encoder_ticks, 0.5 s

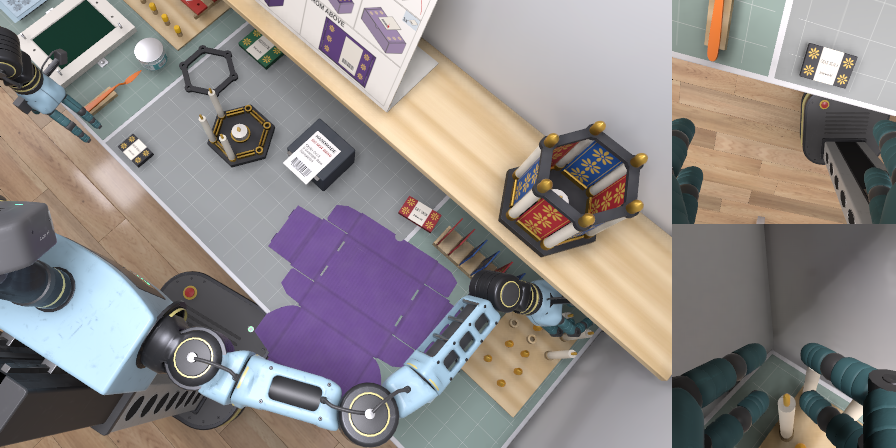R joints 89 84 -96 70 -145 56 -14, 488 -781 172, 33 -80 -50, -92 -38 0, 21, tips 19 -19 131, 19 19 131, -19 19 131, -19 -19 131. L joints 9 92 11 133 -75 103 -45, 326 322 190, 0 0 -100, 0 -100 0, 112, tips 19 66 131, 19 -66 131, -19 -66 131, -19 66 131. Torso joints 631. Base. Camera 162 -431 1154, 24 14 -96, 50 -87 0
3063,3004,958,2849,393,2681,1889,21,19,-19,131,19,19,131,-19,19,131,-19,-19,131,2147,3089,2169,3562,1190,3219,1533,112,19,66,131,19,-66,131,-19,-66,131,-19,66,131,631,0,0,2048

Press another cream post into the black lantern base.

3032,2980,944,2796,395,2634,1912,17,19,-17,131,19,17,131,-19,16,131,-19,-16,131,2147,3089,2169,3562,1190,3220,1534,112,19,66,131,19,-66,131,-19,-66,131,-19,66,131,631,0,0,2048
